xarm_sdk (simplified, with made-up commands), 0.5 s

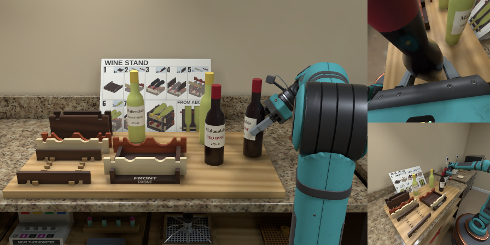R 579 -71 1014, 14 75 -65, 98 -19 0, 60. Camera -463 342 1450, 92 -17 -36, -19 -98 0
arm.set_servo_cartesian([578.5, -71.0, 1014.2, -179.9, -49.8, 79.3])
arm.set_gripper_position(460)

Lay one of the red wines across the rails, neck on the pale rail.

arm.set_servo_cartesian([493.2, -38.6, 1076.1, -182.6, -35.8, 90.9])
arm.set_gripper_position(382)
